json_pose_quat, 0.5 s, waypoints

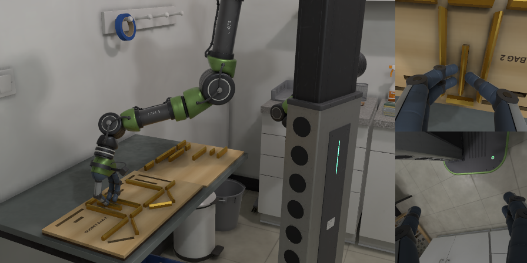R 71 -221 805, -28 0 -96, 96 0 -28, 126, tips 0 -75 146, 12 74 147, -12 74 147. L 286 558 848, 4 -11 -99, -35 93 -12, 10, tips 0 14 144, 12 -13 146, -12 -13 146. Base. Camera -803 1182 1484, 70 -64 -32, -68 -73 -1
{"right": {"position": [0.071, -0.221, 0.805], "rotation": [0.099, -0.700, -0.700, 0.101], "gripper": 0.126, "thumb": [0.000, -0.075, 0.146], "index": [0.012, 0.074, 0.147], "middle": [-0.012, 0.074, 0.147]}, "left": {"position": [0.286, 0.558, 0.848], "rotation": [0.011, -0.177, 0.982, -0.058], "gripper": 0.010, "thumb": [0.000, 0.014, 0.144], "index": [0.012, -0.013, 0.146], "middle": [-0.012, -0.013, 0.146]}, "base": [0.000, 0.000, 0.000]}

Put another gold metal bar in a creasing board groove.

{"right": {"position": [0.071, -0.221, 0.804]}, "left": {"position": [0.353, 0.404, 0.866], "rotation": [0.025, -0.438, 0.897, -0.052], "gripper": 0.015, "thumb": [0.000, 0.016, 0.145], "index": [0.012, -0.015, 0.146], "middle": [-0.012, -0.015, 0.146]}}
